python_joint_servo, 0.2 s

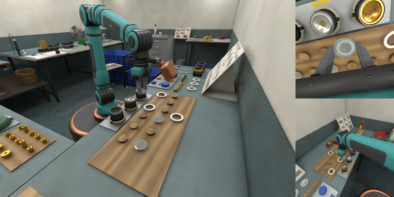R joints 43 -2 109 0 74 -24, 469 -387 97, 0 0 -100, 33 95 0, 46. Camera 586 -986 391, -13 86 -49, 99 14 -2
arm.servo_j([0.758, -0.043, 1.894, 0.000, 1.285, -0.427])
arm.gripper.move(0.046)

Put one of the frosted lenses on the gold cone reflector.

arm.servo_j([0.692, -0.143, 1.993, 0.005, 1.291, -0.362])
arm.gripper.move(0.037)
